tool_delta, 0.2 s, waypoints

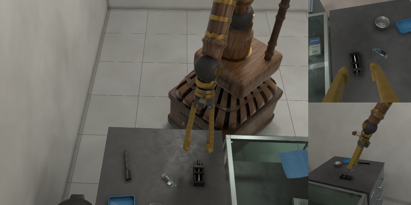R 144 1153 735, -8 90 -43, -99 -3 11, 62. Camera 1281, -2 77 64, 100 2 0

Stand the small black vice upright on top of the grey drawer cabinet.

R495491540505491497500
